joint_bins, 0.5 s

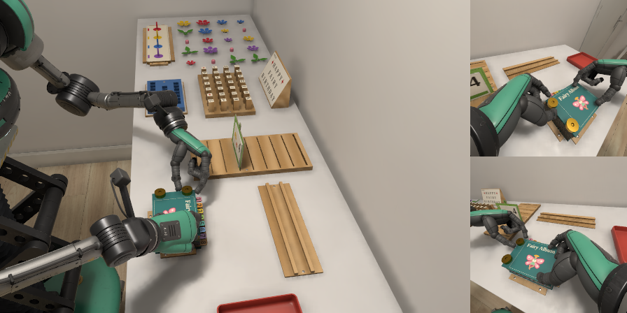R joints 26 79 -38 118 94 -26 28, 459 -189 61, -7 67 -74, 99 11 0, 41, tips 16 8 124, 15 84 125, 6 44 74, -10 40 66, -22 39 60. L joints 32 19 -37 104 50 -56 36, 488 -77 58, -20 -69 -70, -95 32 -3, 17, tips 15 -25 123, 15 -70 125, 7 -44 67, -10 -41 59, -22 -41 52. Torso joints 223. Base. Camera 502 -804 719, 10 78 -62, 99 -11 2

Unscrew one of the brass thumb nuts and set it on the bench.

128 128 128 128 128 128 128 104 129 129 128 128 128 128 128 128 128 128 128 128 128 128 128 157 125 123 86 201 109 52 61 128 130 128 128 127 128 128 128 132 128 128 132 128 129 131 128 128 128 128
